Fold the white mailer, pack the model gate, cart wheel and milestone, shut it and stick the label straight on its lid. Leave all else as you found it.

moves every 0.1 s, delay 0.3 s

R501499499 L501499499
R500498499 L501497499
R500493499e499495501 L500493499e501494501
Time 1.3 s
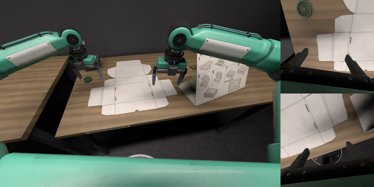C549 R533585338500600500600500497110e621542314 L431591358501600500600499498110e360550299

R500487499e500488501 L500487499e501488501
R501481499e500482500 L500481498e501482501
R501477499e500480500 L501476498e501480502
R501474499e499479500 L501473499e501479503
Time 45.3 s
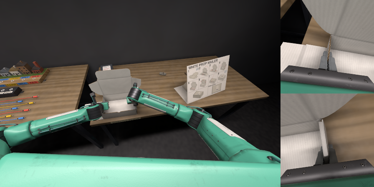C549 R491660365496590543598496518011e579621309 L430656362487565575599500517002e358602275

R504517501
R504516501505502497509
hold
hold
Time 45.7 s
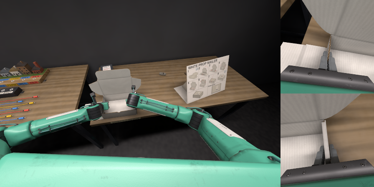C549 R491661367500583555597488519016e579621309 L430656362488565575599500517002e358602276

R501507501503502506490
R501500501502502513500 L501502501
R513497503503501511493e526503491 L512501503
R528497506505500504495e532497493 L526501505
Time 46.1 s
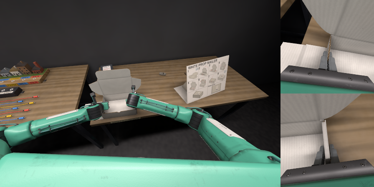C549 R491660367500583555597487519016e579621309 L430656363488565575599500517002e358602276

R538497508505499501495e536494492 L536501506501499501500
R543498508505499501495e539494489 L540502506
R545498508 L542502507
R544499508 L541503507
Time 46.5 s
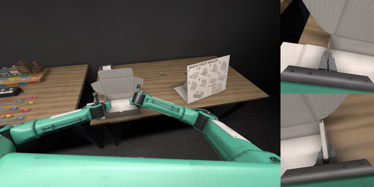C549 R496660367491584553599500516009e588621306 L436656363487565575599500517002e362605278

R540500507 L537504507e532517520
R534500506 L531504506499500500528e528512518
R521500504 L524501502492499499500e522506517
L520497499486499498538e519501518
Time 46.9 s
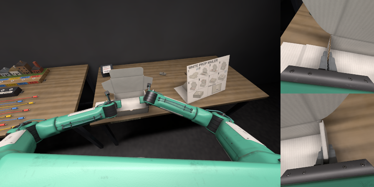C549 R513660370491584554599500516009e602619302 L453655366487564576598500517002e375615287

R502501501 L524494499484500497500e522499521
R501502501502499500500 L530495500485501497500
L532497504490500499500
L528499509
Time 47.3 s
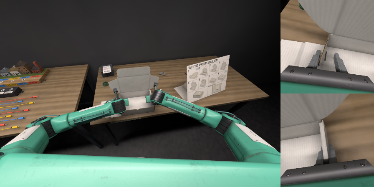C549 R522659372490583555599500516009e609617299 L464656367487572568598500518050e385618295

L520501514
L511498515
L504480503
L498463488500501498460e492489505
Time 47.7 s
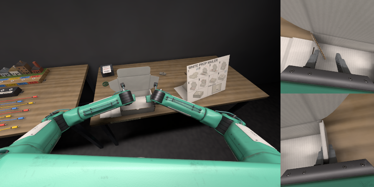C549 R522659372491583555599500516009e609617299 L476654369489582556598501518050e397619303

R500501500 L483463479498501493460e473487494
L468475477494501488464
L457488478492502484500
L452496479491503482500
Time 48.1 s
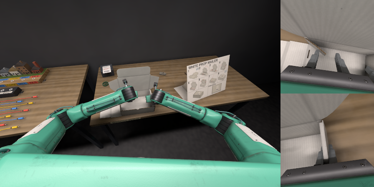C549 R522659372491583555599500517009e609617299 L479647370490582556598500517036e398617306

L451498480491503482500
L451498480491503481500
L452501481492503481500e447465448
L452504483492504481500
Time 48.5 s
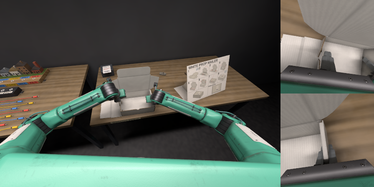C549 R523659372491583555599500517009e610617299 L463640361510587547597480516000e377612292

L452507485494504480500
R501501500502500501500 L452510487496504479500
R501501500502500505500 L452512487496505480500
R502501500501500509500 L456513490497504481500
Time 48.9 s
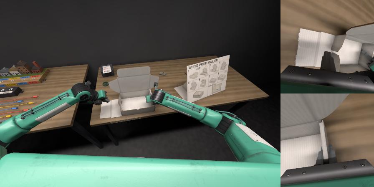C549 R523659372490583555599500517009e610616299 L442641353537586535588456515000e354597270

R502502500500500512500 L481519495499502488500
R503502500500500512500 L504526499500501495500
R502501500501500508500 L511518500
L506507500
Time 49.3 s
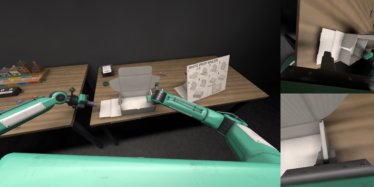C549 R523659372486583554598506517009e612617297 L421646349563573528573432513000e344583253

R500501500
hold
hold
hold
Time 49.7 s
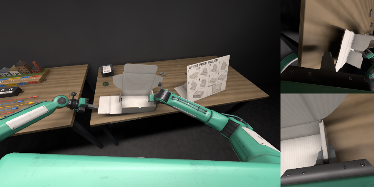C549 R523659372477582553597517516009e615617294 L422653349566570528570429512000e345588253

hold
L502499500
hold
hold
hold
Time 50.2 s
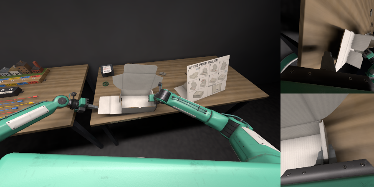C549 R523659372477582553597517516009e615617294 L422653349566570528570429512000e346588253

R501501500502500504500 L517501502
R501501500501500506500 L531501505
R501502500501500503500 L529491504500500498500
R500502500502500497500 L519481502501500496530
R499501500504499492500 L514479501502500493500
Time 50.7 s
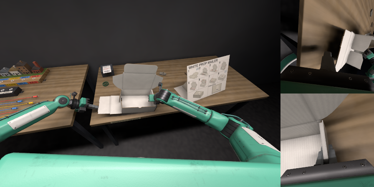C549 R524659372475581553597519516009e616617294 L427654350566570528570429512000e348592256

R498501500505499490500e490498509 L517481502502500490540
R498501500504500489500 L524485503502500487537
R499502500504500489500 L531487505502500487532
R499502499503500492500 L537489506502500488500
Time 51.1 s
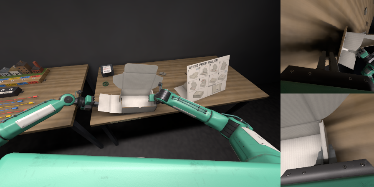C549 R523659372478582553597515517009e614617295 L434648351570565529565425511021e348593257

R500501500503500496500 L540489506502500490500
L541490506501500494500
L538492506e514513521
L534496505
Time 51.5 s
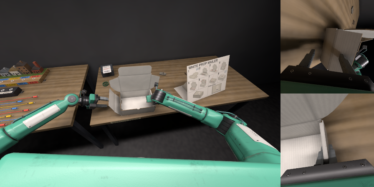C549 R523659372489583555599501517009e611616299 L446643353580551530551414509072e352601258

L530498504500500502497
L522502502498500514500
L514506501495500527495
L507508503494500534500
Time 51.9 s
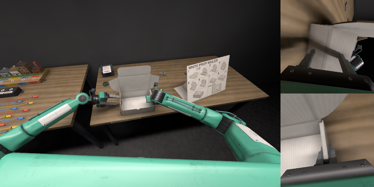C549 R523659372490583555599500517009e610616299 L462640356583547530546412508072e359608266

L505510503495499536494
L502511503497498538500
R499501499 L500511503499497538494
L498511504501497539500
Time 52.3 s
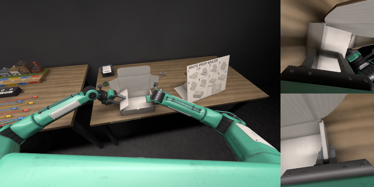C549 R523659372491583555599499517009e610616299 L469642357564572526572431513064e364606281

L497512503502498538495
L495519503504499527500
L493527502506500516493
L491531501504500509500
